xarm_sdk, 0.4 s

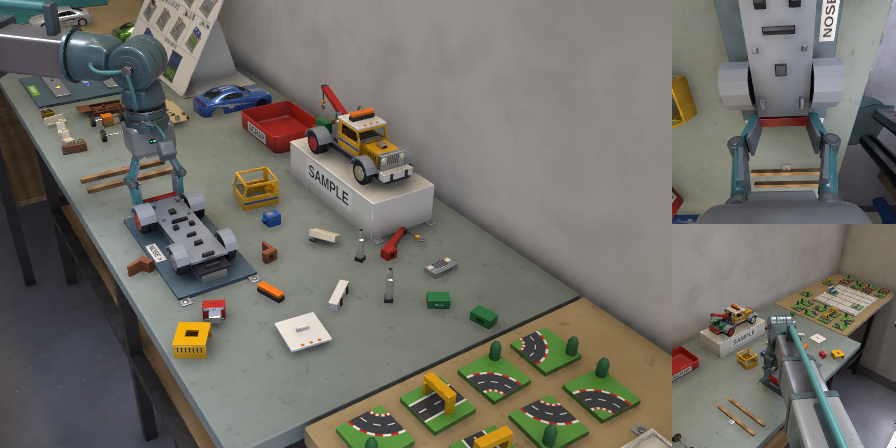R 582 -384 41, 1 -1 -100, -100 -10 0, 58. Base. Camera 386 -1425 620, 39 76 -53, 89 -45 1
arm.set_servo_cartesian([582.4, -383.8, 41.4, -179.8, -0.8, -84.4])
arm.set_gripper_position(510)
base.move(0.0, 0.0, 0.0)

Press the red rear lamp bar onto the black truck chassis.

arm.set_servo_cartesian([582.4, -383.7, 33.6, -180.0, -0.3, -84.4])
arm.set_gripper_position(423)
base.move(0.0, -0.2, 0.0)
